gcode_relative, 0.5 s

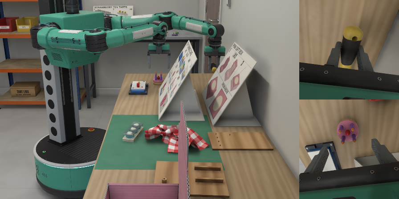R 585 116 104, 0 -1 -100, 81 58 0, 92. L 790 365 73, -2 1 -100, 83 56 -1, 32. Base. Camera 1679 -1422 582, -57 75 -34, 80 60 -1

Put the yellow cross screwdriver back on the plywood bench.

T1 G91 G1 X-7.9 Y8.0 Z-45.3
T2 G91 G1 X0.3 Y-1.8 Z-51.1 A0.0 B-0.2 C0.0 S0.0
